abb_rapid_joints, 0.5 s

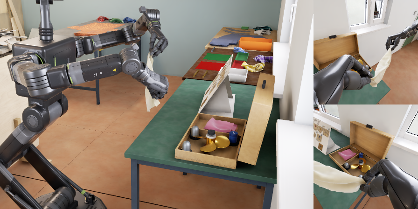R joints 103 47 -87 73 116 -61 13, 594 -195 1101, -18 47 -87, 94 34 -1, 0, tips 14 37 125, 24 47 125, 8 48 126, -10 43 56, -22 42 51. L joints 102 47 -70 96 105 -66 45, 494 88 1195, -21 -57 -80, -94 34 0, 0, tips 15 -44 125, 26 -50 126, 8 -50 126, -10 -43 56, -22 -42 51. Torso joints 283. Base. Camera 930 -1431 1556, -24 90 -36, 96 27 2
T_ROB_R: MoveAbsJ [102.6,46.9,-87.4,73.0,115.6,-60.6,13.3], vmax, fine, tool0;
T_ROB_R: g_MoveTo 0.0;
T_ROB_R: Set_thumb [14.4,36.5,125.4];
T_ROB_R: Set_index [23.8,47.4,124.8];
T_ROB_R: Set_middle [8.1,48.3,126.1];
T_ROB_R: Set_ring [-10.5,42.7,55.8];
T_ROB_R: Set_little [-22.0,41.9,50.7];
T_ROB_L: MoveAbsJ [102.0,46.7,-69.8,95.8,105.4,-65.7,45.4], vmax, fine, tool0;
T_ROB_L: g_MoveTo 0.0;
T_ROB_L: Set_thumb [15.4,-43.6,124.7];
T_ROB_L: Set_index [26.3,-50.2,125.7];
T_ROB_L: Set_middle [8.0,-50.0,125.9];
T_ROB_L: Set_ring [-10.0,-42.9,55.8];
T_ROB_L: Set_little [-21.9,-41.5,50.6];
Set_torso [283.1];
Set_base [0.0,0.0,0.0];

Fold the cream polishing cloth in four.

T_ROB_R: MoveAbsJ [101.7,47.8,-87.0,74.2,116.1,-60.2,12.6], vmax, fine, tool0;
T_ROB_R: Set_thumb [16.5,54.9,119.4];
T_ROB_R: Set_index [21.2,40.7,122.1];
T_ROB_R: Set_middle [5.7,40.4,122.0];
T_ROB_R: Set_ring [-10.7,42.8,55.7];
T_ROB_R: Set_little [-21.5,41.9,50.6];
T_ROB_L: MoveAbsJ [101.9,45.9,-69.6,94.7,106.2,-66.7,43.5], vmax, fine, tool0;
T_ROB_L: Set_thumb [17.0,-62.5,117.1];
T_ROB_L: Set_index [20.6,-39.2,120.7];
T_ROB_L: Set_middle [5.0,-40.5,120.1];
T_ROB_L: Set_ring [-10.0,-42.5,55.9];
T_ROB_L: Set_little [-21.2,-40.8,51.2];
